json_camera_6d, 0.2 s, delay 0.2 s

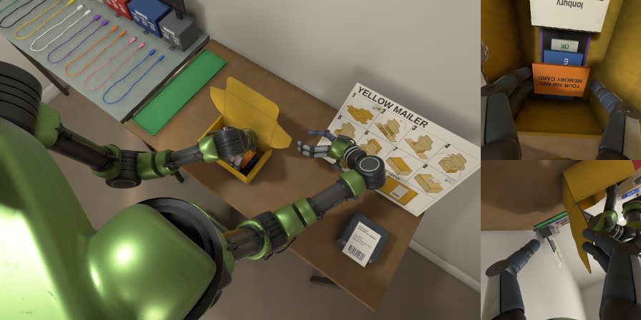R 223 -71 903, -81 -29 51, -58 57 -59, 65, tips 0 -42 145, 12 41 147, -12 41 146. L 15 -16 994, 1 38 93, 61 -74 29, 90, tips 0 55 145, 12 -53 147, -12 -53 147. Base. Camera 1757, -2 -38 -93
{"right": {"position": [0.223, -0.071, 0.903], "rotation": [0.116, 0.768, 0.630, -0.576, 0.569, -0.588], "gripper": 0.065, "thumb": [0.000, -0.042, 0.145], "index": [0.012, 0.041, 0.147], "middle": [-0.012, 0.041, 0.146]}, "left": {"position": [0.015, -0.016, 0.994], "rotation": [-0.792, -0.562, 0.240, 0.611, -0.737, 0.289], "gripper": 0.090, "thumb": [0.000, 0.055, 0.145], "index": [0.012, -0.053, 0.147], "middle": [-0.012, -0.053, 0.147]}, "base": [0.000, 0.000, 0.000]}

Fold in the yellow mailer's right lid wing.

{"right": {"position": [0.205, -0.092, 0.915], "rotation": [0.115, 0.768, 0.630, -0.575, 0.568, -0.588], "gripper": 0.066, "thumb": [0.000, -0.042, 0.146], "index": [0.012, 0.041, 0.147], "middle": [-0.012, 0.041, 0.146]}, "left": {"position": [-0.003, -0.028, 0.995], "rotation": [-0.792, -0.562, 0.241, 0.611, -0.732, 0.301], "gripper": 0.091, "thumb": [0.000, 0.055, 0.145], "index": [0.012, -0.053, 0.147], "middle": [-0.012, -0.053, 0.147]}, "base": [0.000, 0.000, 0.000]}
